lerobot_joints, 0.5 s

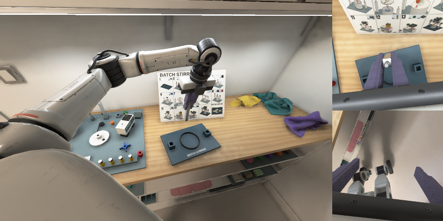R joints 116 62 -84 115 -66 110 -97, 360 -280 1129, 0 0 -100, -43 -90 0, 128. L joints 96 29 -85 85 -101 102 -79, 555 189 1031, 17 19 -97, 74 -67 0, 16. Torso joints 381. Base. Head 33 40. Camera 141 47 1360, 64 42 -64, 54 -84 0
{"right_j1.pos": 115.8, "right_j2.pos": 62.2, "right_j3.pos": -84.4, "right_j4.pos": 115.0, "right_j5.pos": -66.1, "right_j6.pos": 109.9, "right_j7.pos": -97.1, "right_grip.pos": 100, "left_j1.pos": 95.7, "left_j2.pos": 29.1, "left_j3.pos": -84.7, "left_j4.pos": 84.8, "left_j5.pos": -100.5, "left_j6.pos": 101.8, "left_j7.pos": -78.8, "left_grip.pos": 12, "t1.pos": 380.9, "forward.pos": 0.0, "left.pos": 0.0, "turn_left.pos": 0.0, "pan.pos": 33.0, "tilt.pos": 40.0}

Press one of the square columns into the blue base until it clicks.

{"right_j1.pos": 115.8, "right_j2.pos": 62.2, "right_j3.pos": -84.4, "right_j4.pos": 115.0, "right_j5.pos": -66.0, "right_j6.pos": 109.9, "right_j7.pos": -97.1, "right_grip.pos": 100, "left_j1.pos": 93.8, "left_j2.pos": 8.4, "left_j3.pos": -86.9, "left_j4.pos": 65.1, "left_j5.pos": -102.6, "left_j6.pos": 100.0, "left_j7.pos": -71.7, "left_grip.pos": 0, "t1.pos": 381.0, "forward.pos": 0.0, "left.pos": 0.0, "turn_left.pos": 0.0, "pan.pos": 32.9, "tilt.pos": 40.0}
